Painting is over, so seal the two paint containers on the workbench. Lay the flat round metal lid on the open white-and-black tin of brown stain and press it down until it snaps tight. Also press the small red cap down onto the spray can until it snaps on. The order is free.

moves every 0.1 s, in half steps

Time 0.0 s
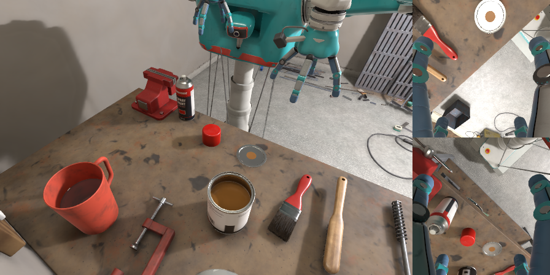C545 R504564453500600501584500446126t500427623i572500623m500572623r428500623e439528479 L555569367500600500416500554126t500573623i573500623m500427623r427500623e622527394

R501498503 L502498501
L489502487496500503500
L469512465493500505500
L452520446487498507500
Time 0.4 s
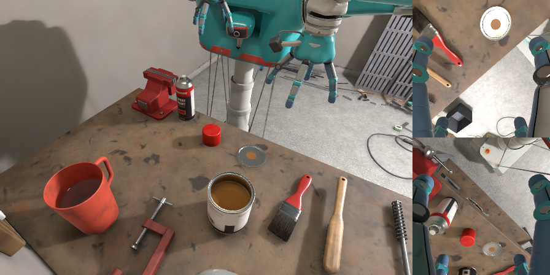C545 R504564454500600501584500446126t500427623i572500623m500572623r428500623e439528479 L550571361497600496416500554126t500573623i573500623m500427623r427500623e619528393

L442524434481498510500
L439526428477498513500
L439528428476498514500
L439530428476498514500
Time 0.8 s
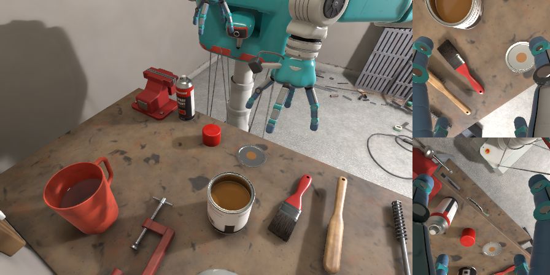C545 R504564453500600501584500446126t500427623i572500623m500572623r428500623e439528479 L536578345488597480415500553126t500573623i573500623m500427623r427500623e609533389

L438530430474498515500
L436532429476498514500
L438534430479498514500
L442536432483498511500
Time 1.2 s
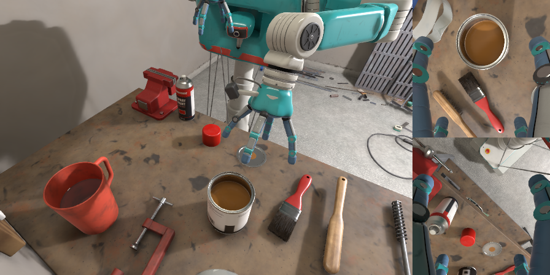C545 R504564453500600501584500446126t500427623i572500623m500572623r428500623e439528479 L522586329480591465414500551126t500573623i573500623m500427623r427500623e596539387

L446538436487498507500
L457536449491500504500
L472532469
L488522484
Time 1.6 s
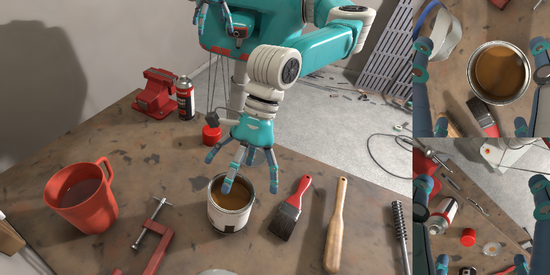C545 R504564453500600501584500446126t500427623i572500623m500572623r428500623e439528479 L514594319477589461414500551126t500573623i573500623m500427623r427500623e581546389

L497508496
L500498500
hold
hold
Li502500499r498500499
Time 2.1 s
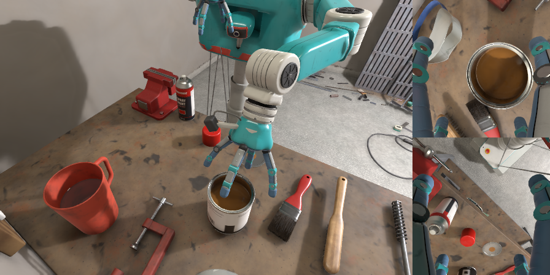C545 R504564453500600501584500446126t500427623i572500623m500572623r428500623e439528479 L514595319477589461414500551126t500573623i573500623m500427623r427500623e580547389

Li508500496r492500496
Li514500492r486500492
Li519500488r481500488
Li515500491r485500491
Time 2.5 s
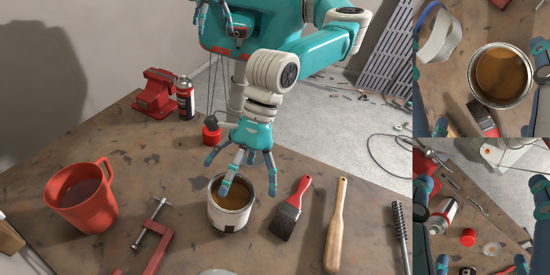C545 R504564453500600501584500446126t500427623i572500623m500572623r428500623e439528479 L514595319477589461414500551126t500573623i588500615m500427623r412500615e580547389

Li511500492r489500492
hold
Li503500497r497500497
hold
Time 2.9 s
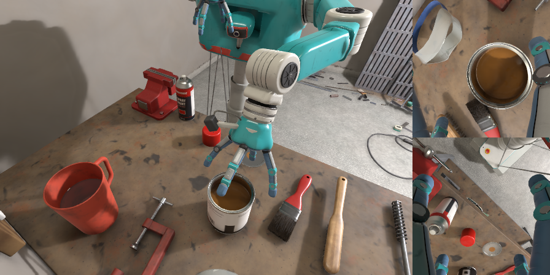C545 R504564453500600501584500446126t500427623i572500623m500572623r428500623e439528479 L514595319477589461414500551126t500573623i595500609m500427623r405500609e580547389

L498518504
L493550505
L491570504
L495570502
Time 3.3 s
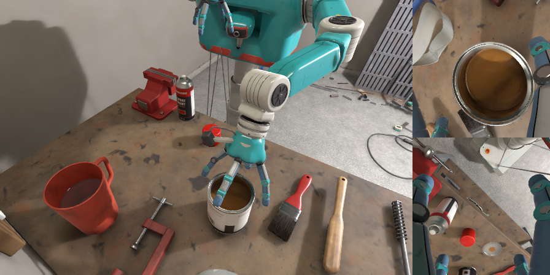C545 R504564453500600501584500446126t500427623i572500623m500572623r428500623e439528479 L512607319477589461414500551126t500573623i596500608m500427623r404500608e578552389

L496556503
L501536503
L503518504
L502504501
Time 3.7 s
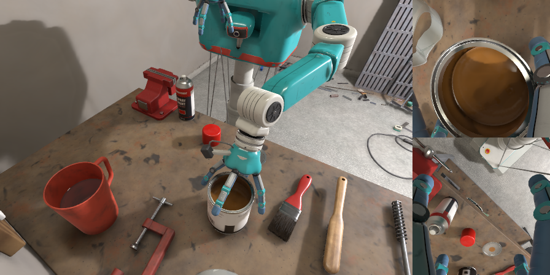C545 R504564453500600501584500446126t500427623i572500623m500572623r428500623e439528479 L512614319477589461414500551126t500573623i596500608m500427623r404500608e577557390

hold
hold
hold
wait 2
L503492504
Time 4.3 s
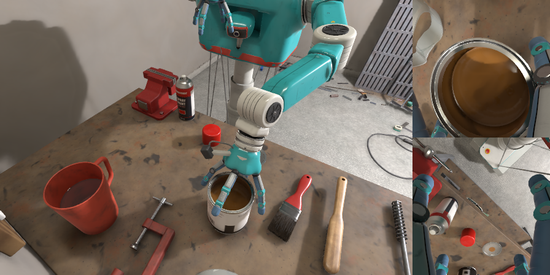C545 R504564453500600501584500446126t500427623i572500623m500572623r428500623e439528479 L512614319477589461414500551126t500573623i596500608m500427623r404500608e577557390

hold
hold
hold
Lt500496500m500504500
Lt500488500m500512500
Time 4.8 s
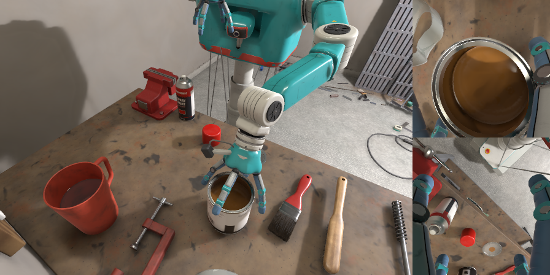C545 R504564453500600501584500446126t500427623i572500623m500572623r428500623e439528479 L512614319477589461414500551126t500572623i596500608m500428623r404500608e577557390

Lt500488500m500512500
Lt500490500m500511500
Lt500493500m500511500
Lt500499500m500501500
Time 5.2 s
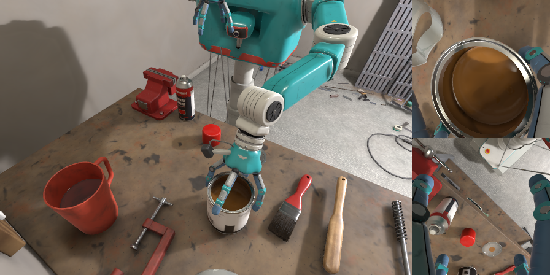C545 R504564453500600501584500446126t500427623i572500623m500572623r428500623e439528479 L512614320477589461414500551104t500559623i596500608m500443624r404500608e577557390

Lt500499501i499500501m500507501r501500501
Lt500489502i498500502m500521500r502500502
Lt500478501i496500504m500535496r504500504
Lt500477501i495500504m500533496r505500504
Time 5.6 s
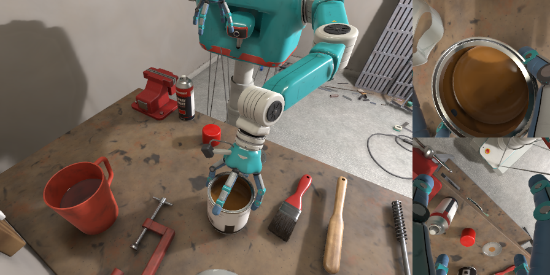C545 R504564453500600501584500446126t500427623i572500623m500572623r428500623e439528479 L512614319477589461414500551099t500559624i595500610m500447624r405500610e577557390

Lt500472497i495500504m500537492r505500504
Li495500504r505500504
Li495500504m500538492r505500504
Li494500504r506500504
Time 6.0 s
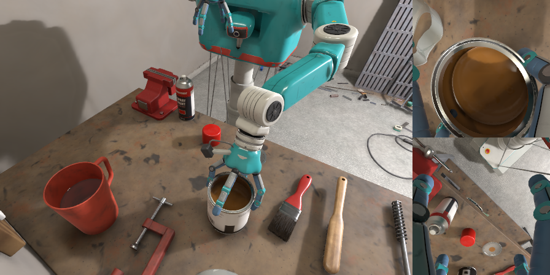C545 R504564453500600501584500446126t500427623i572500623m500572623r428500623e439528479 L512614319477589461414501551098t500558623i589500614m500446624r411500614e577557390

L502496501
Li494500504r506500504
Li494500503r506500503
L502488501
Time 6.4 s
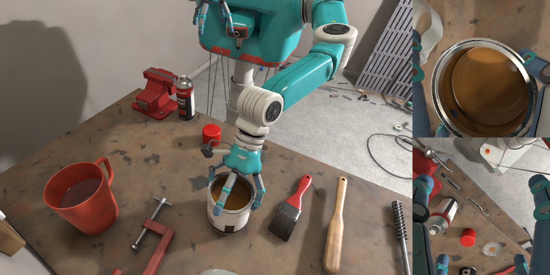C545 R504564453500600501584500446126t500427623i572500623m500572623r428500623e439528479 L512614319477589461414501551098t500558623i582500619m500446624r418500619e577557390

L504482502
L504480505i495500502r505500502
R503496504 L508478511
L515482519
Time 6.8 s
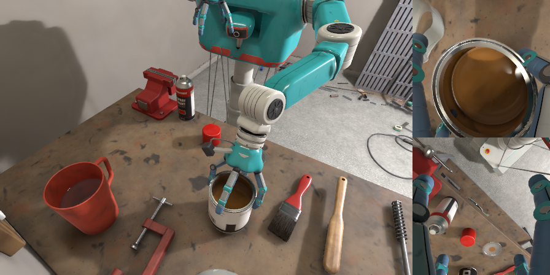C545 R504564453500600501584500446126t500427623i572500623m500572623r428500623e439528479 L513612320477589461414501551098t500558623i577500621m500447624r423500621e580556389

L523482524
L530486528
L533488532
L534492534
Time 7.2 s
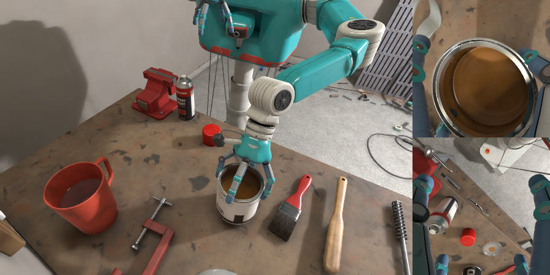C545 R504564453500600501584500446126t500427623i572500623m500572623r428500623e439528479 L519611325477589460414501551098t500558623i575500622m500447624r425500622e591553387

L534492537
L535492535e551480498
L532490533
L528490529
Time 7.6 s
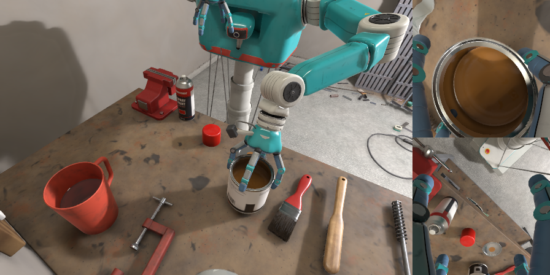C545 R504564453500600501584500446126t500427623i572500623m500572623r428500623e439529479 L526611332477589460414501551098t500558623i575500622m500447624r425500622e602550386

L525492525
L519496519
L511500513
L505504507
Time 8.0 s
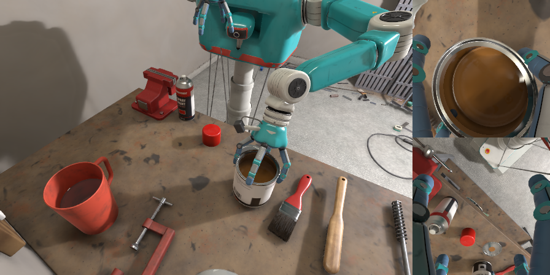C545 R504564453500600501584500446126t500427623i572500623m500572623r428500623e439529479 L530612336477589461414501551098t500558623i575500622m500447624r425500622e607549387

L502504505
L500500504
hold
hold
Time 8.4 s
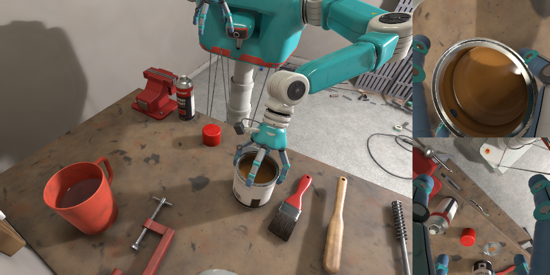C545 R504564453500600501584500446126t500427623i572500623m500572623r428500623e439529479 L530614336477589460414501551098t500558623i575500622m500446624r425500622e607550387

hold
L501500503t500486501m500520499
Lt500501500m500500501
Lt500502500m500499500
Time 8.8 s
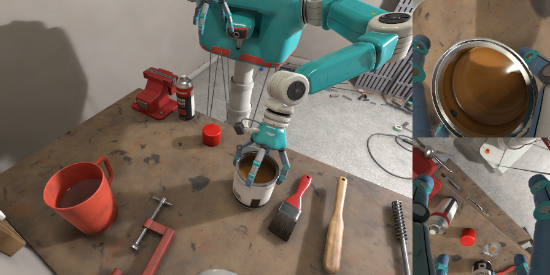C545 R504564453500600501584500446126t500427623i572500623m500572623r428500623e439529479 L530614336477589460414501551100t500559623i575500622m500445624r425500622e607550387

Lt500503500m500498500
Lt500503500m500497500
Lt500507500i506500497m500490500r494500497
Lt500511500i511500494m500484499r489500494
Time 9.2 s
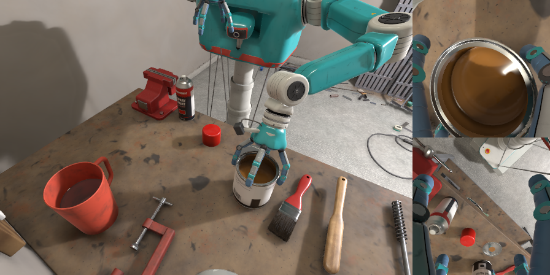C545 R504564453500600501584500446126t500427623i572500623m500572623r428500623e439529479 L530614336477589460414500551110t500563623i576500621m500440624r424500621e607550387

Li515500491m500487499r485500491
Li513500491r487500492
Li510500493r490500493
Li507500495r493500495
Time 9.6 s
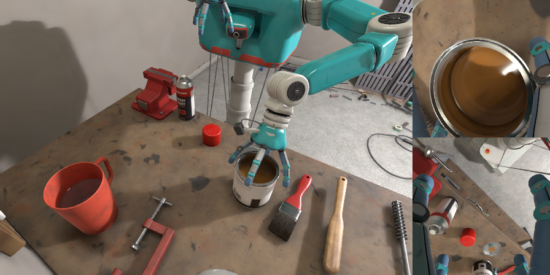C545 R504564453500600501584500446126t500427623i572500623m500572623r428500623e439529479 L530614336477589461414500551126t500573623i591500612m500427623r408500612e607550387

Li505500497
hold
Lr499500499
hold
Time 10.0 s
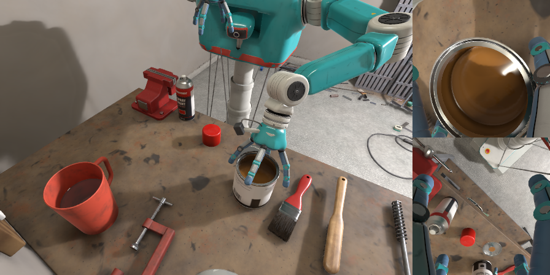C545 R504564453500600501584500446126t500427623i572500623m500572623r428500623e439529479 L530614336477589461414500551126t500572623i596500609m500427623r404500609e607550387

Li501500499
Li501500499
R495496509e491490509 L504482505r498500498
R485496519e481476522 L506458510
R477494530e472478530 L507444520
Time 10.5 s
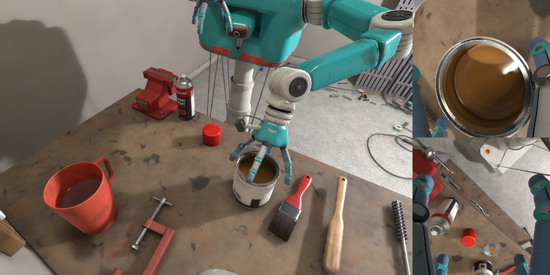C545 R503564455500600501584500446126t500427623i572500623m500572623r428500623e437526481 L531610337477589461414500551126t500572623i595500610m500427623r405500610e608548387

R469492540e466490534 L505448532
R465492540 L505460541505504496500
R465492540 L505474549508512489500
R467492539e468494537 L506486551511518483500
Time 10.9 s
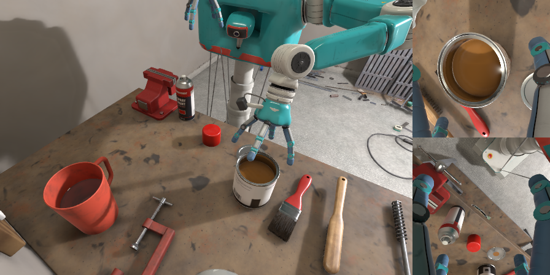C545 R495563463501600501584500446126t500427623i572500623m500572623r428500623e429525489 L532602345479591464416502554126t500572623i595500610m500427623r405500610e611543388

R473494533e473480542 L505492549515522481500i502500498
R480496523e482480533 L506498544517522482500
R492496511 L506502540516522484500
L505504537515522485500
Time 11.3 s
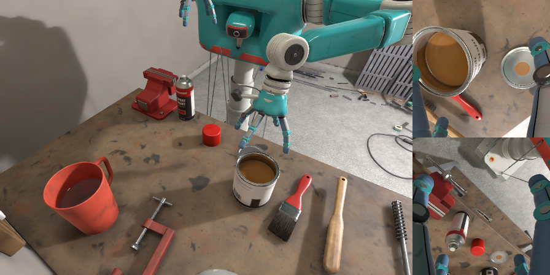C545 R491562468500600501584500446126t500427623i572500623m500572623r428500623e425522496 L533602355487597477427506568126t500572623i595500610m500427623r405500610e610541388

L506506535517522486500
L505508537517522486500
L504514539517524486500
L504524539517522486500
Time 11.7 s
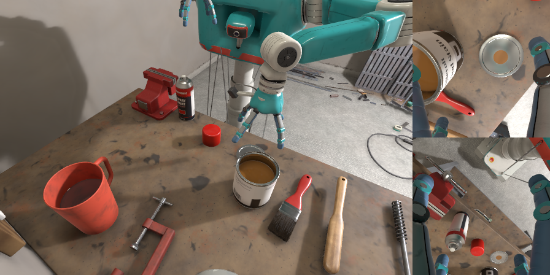C545 R491562468500600501584500446126t500427623i572500623m500572623r428500623e425522496 L534605364495599491441504581126t500572623i595500610m500427623r405500610e607542387

L505534537516520488500
L504540530511514492500
L503542520505506498500
L501530510
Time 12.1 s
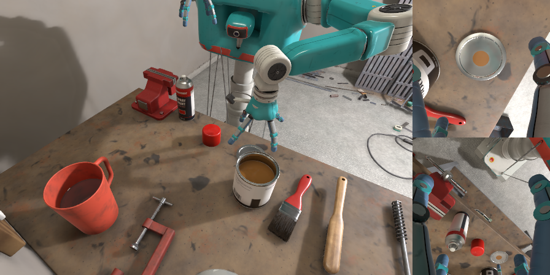C545 R491562468500600501584500446126t500427623i572500623m500572623r428500623e425522496 L535614370500600500450500587126t500572623i595500610m500427623r405500610e605546387

L503512504
hold
hold
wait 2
R503496504 L499496502
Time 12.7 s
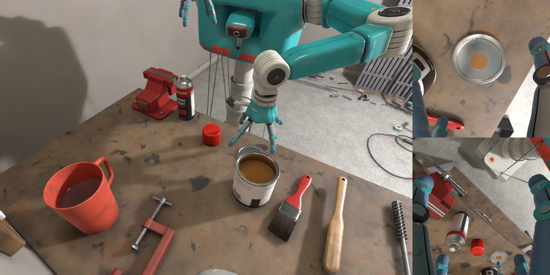C545 R491562468500600501584500446126t500427623i572500623m500572623r428500623e425522496 L535615370500600500450500587126t500572623i595500610m500427623r405500610e605547387

R503494504
hold
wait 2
Li501500499r499500499
Li496500504r505500504
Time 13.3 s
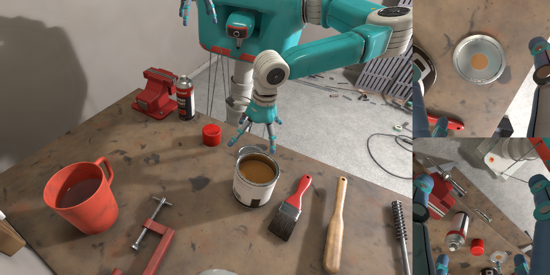C545 R491562468500600501584500446126t500427623i572500623m500572623r428500623e425522496 L535615370500600500450500587126t500572623i594500610m500427623r405500610e605547387

Li487500509r513500509
Li481500512r519500511
Li482500510r516500508
Lr509500504
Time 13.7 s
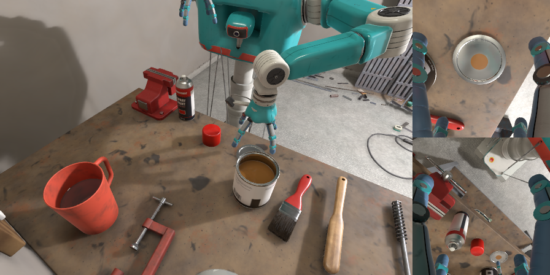C545 R491562468500600501584500446126t500427623i572500623m500572623r428500623e425522496 L535615370500600500450500587126t500572623i576500622m500427623r427500624e605547387

Lr502500500
Lr499500498
Lr497500497
L502506501t500495500i495500500m500506500r501500497
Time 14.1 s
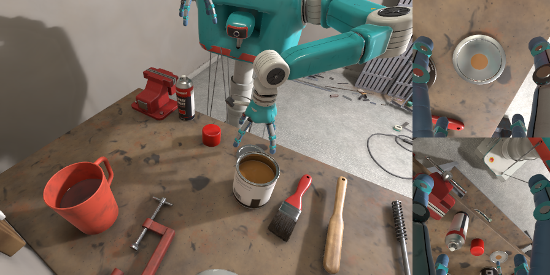C545 R491562468500600501584500446126t500427623i572500623m500572623r428500623e425522496 L535615370500600500450500587126t500572623i573500623m500428623r430500626e605547387

L501522498
L500538496i496500500m500505500
L500550496t500497500i496500500m500505500r502500499
L499554497t500497500i496500500r504500500
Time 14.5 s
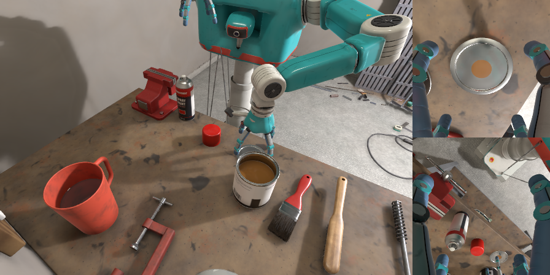C545 R491562468500600501584500446126t500427623i572500623m500572623r428500623e425522496 L535625369500600500450500587118t500566623i566500624m500435623r434500623e603551386

L500552500t500497500i496500500r504500500
L502544501t500499500m500503500
L501534503t500493502i489500502m500513502r512500502
L502524501t500499500i498500500m500503500r503500500
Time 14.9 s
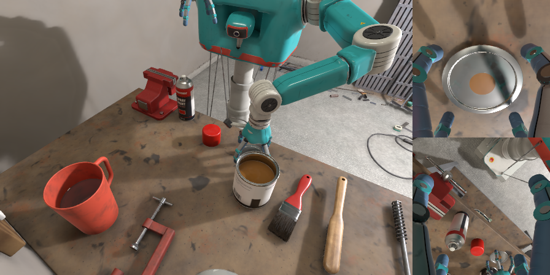C545 R491562468500600501584500446126t500427623i572500623m500572623r428500623e425522496 L535635369500600500450500587106t500562624i559500624m500443624r441500624e602557387

L502520501t500493501i490500501m500509501r511500501
L501512503t500502499i505500499m500493499r494500499
Li506500499m500492499r494500499
Lt500504499i507500499m500490499r493500499
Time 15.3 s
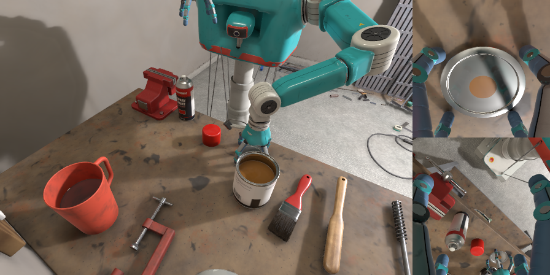C545 R491562469500600501584500446126t500427623i572500623m500572623r428500623e425521496 L534636369500600500450500587111t500562624i560500624m500438624r441500624e601558387

Li507500498m500495499r493500499
Li505500499m500499500r493500499
L504506502t500489500i493500500m500509500r508500500
L504500502t500486500i487500500m500512500r512500500
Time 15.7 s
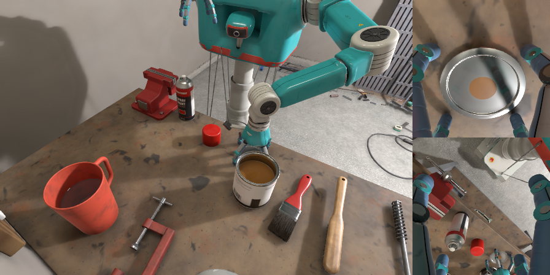C545 R491562469500600501584500446126t500427623i572500623m500572623r428500623e425522496 L534636369500600500450500587110t500560623i563500623m500438623r439500623e601558387

L504496502t500487500m500512500
Li487500500m500512500r512500500
Lt500503501i495500501m500505501r505500501
Lt500500501i491500501m500509501r510500501
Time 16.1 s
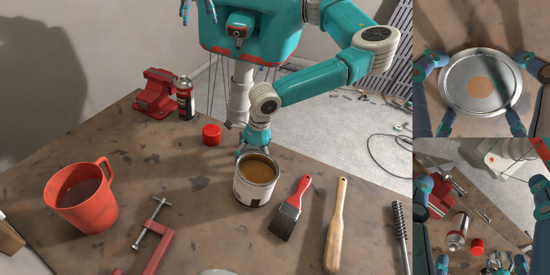C545 R491562468500600501584500446126t500427623i572500623m500572623r428500623e425522496 L535636369500600500450500587097t500555624i554500623m500445623r446500623e602558387

Lt500498500i489500500m500511500r511500500
Lt500495500i489500500m500511500r511500500
L501500503t500494500i489500500m500510500r511500500
Lt500494500i488500500m500511500r512500500
Lt500494500i487500500m500512500r513500500
